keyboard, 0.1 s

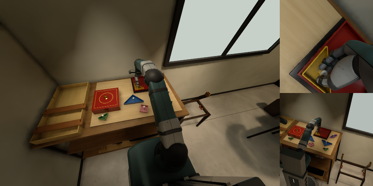R -21 658 683, 12 85 -52, -19 53 83, 12, tips 15 34 125, 24 60 126, 6 61 125. Base. Camera 731, 0 75 66, 100 0 0

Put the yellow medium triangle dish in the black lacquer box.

> z2 thumb 0 -2 0 index 0 2 0 middle 0 2 1
